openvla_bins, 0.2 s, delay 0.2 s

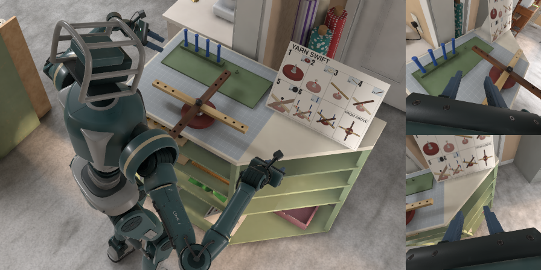R 247 108 1625, 45 -12 88, 80 48 -35, 42. L -174 -372 1959, 82 35 45, -3 82 -57, 46. Base. Camera 1598, 1 -58 -81

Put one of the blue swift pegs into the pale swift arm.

128 128 128 128 128 128 97 133 117 148 129 119 119 80 128 128 128
